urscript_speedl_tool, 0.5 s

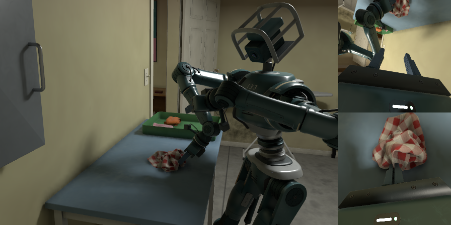R 65 525 1188, -56 79 23, 36 -1 93, 3. L 100 235 968, -32 43 84, -94 -1 -35, 55. Base. Camera 561, 0 25 97, 100 -2 0

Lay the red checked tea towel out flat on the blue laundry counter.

speedl(in_tool([0.122, -0.003, -0.112, 0.02, -0.47, 0.01]), a=5) # right
rq_move(246) # right
speedl(in_tool([0.000, 0.000, 0.000, 0.00, 0.00, 0.00]), a=5) # left
rq_move(128) # left
set_base([0.000, 0.000, 0.000])
